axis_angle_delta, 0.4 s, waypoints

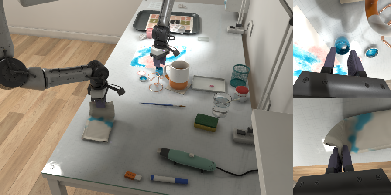R 255 43 75, -2 2 -100, 76 -65 -3, 7. L 99 463 69, 0 0 -100, 19 -98 0, 30. Base. Camera 1205 -339 889, -66 43 -61, 54 84 1

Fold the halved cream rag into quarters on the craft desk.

right position: 6.2 -5.2 1.0; rotation: 0.64 0.75 0.13 10.7; gripper: 0.6
left position: 0.0 0.0 0.0; rotation: 0.10 0.20 -0.98 0.6
base: 0.0 0.0 0.0
